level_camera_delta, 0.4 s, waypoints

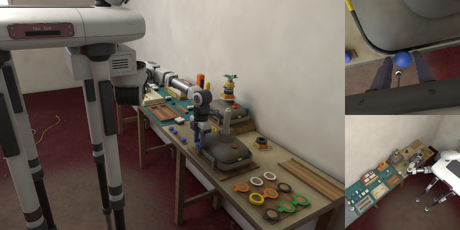R 135 605 983, -1 100 -1, 46 0 -89, 37. Base. Camera 1470, 1 43 90, 100 -2 0

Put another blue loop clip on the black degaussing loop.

R485475532500500500503 B500500500
